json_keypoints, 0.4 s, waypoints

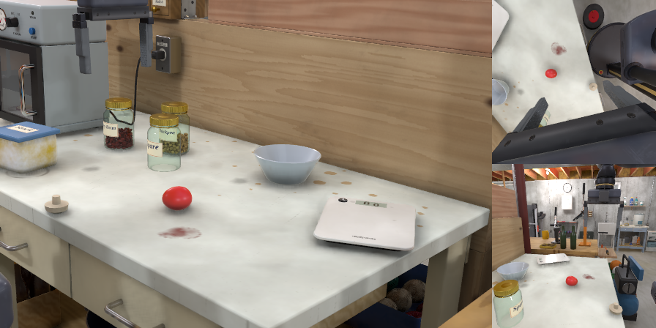R 5 425 288, 3 2 -100, 9 -100 -2, 110. Camera 1008 -115 455, -74 61 -29, 63 78 4
{"arm": {"points": [1.2, 422.6, 408.3, -0.9, 489.9, 289.6, 10.7, 360.5, 287.2]}}

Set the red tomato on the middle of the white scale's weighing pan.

{"arm": {"points": [-14.9, 435.0, 346.2, -29.0, 514.1, 235.8, 32.8, 400.4, 223.1]}}
